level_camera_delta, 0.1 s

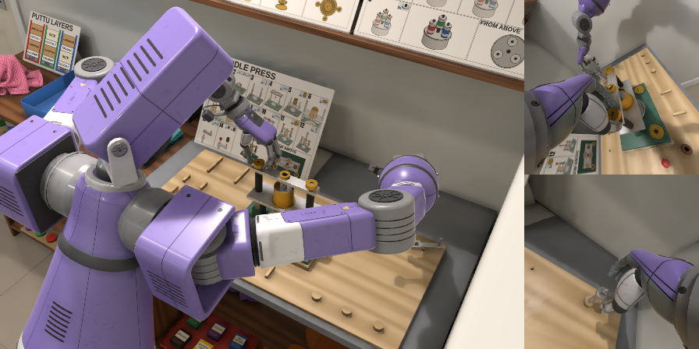R 369 953 995, 0 100 0, 53 0 85, 52, tips 15 14 124, 24 80 125, 6 80 125, -10 40 66. L -3 868 1060, 0 100 0, -94 0 33, 30, tips 15 -24 125, 24 -68 125, 6 -69 125, -10 -43 56. Base. Camera 1100, 0 65 76, 100 -1 0

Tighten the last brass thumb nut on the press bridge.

R500500500500500500501t500500500i500500500m500501500r500500500 L500500500500456500501t500501500i500499500m500500500r500502504 B500500500
